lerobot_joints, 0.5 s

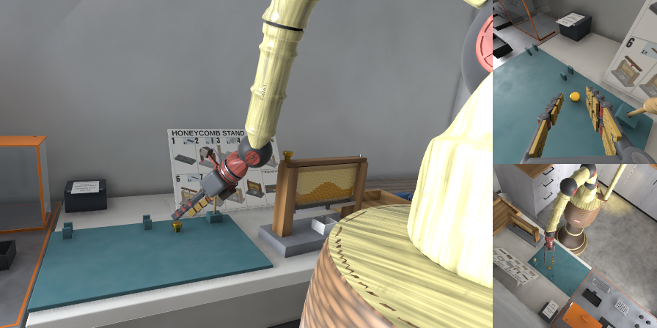R joints 21 34 44 83 122 33 22, 705 -122 929, 66 24 -71, 34 -94 0, 51. Torso joints 390. Base. Camera 23 361 1272, 67 -70 -24, -71 -70 7
{"j1.pos": 21.0, "j2.pos": 34.2, "j3.pos": 44.4, "j4.pos": 83.2, "j5.pos": 121.8, "j6.pos": 32.8, "j7.pos": 21.9, "grip.pos": 38, "t1.pos": 390.0, "forward.pos": 0.0, "left.pos": 0.0, "turn_left.pos": 0.0}

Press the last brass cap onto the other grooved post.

{"j1.pos": 20.4, "j2.pos": 37.0, "j3.pos": 44.7, "j4.pos": 80.5, "j5.pos": 123.0, "j6.pos": 32.7, "j7.pos": 21.2, "grip.pos": 38, "t1.pos": 389.9, "forward.pos": 0.0, "left.pos": 0.0, "turn_left.pos": 0.0}
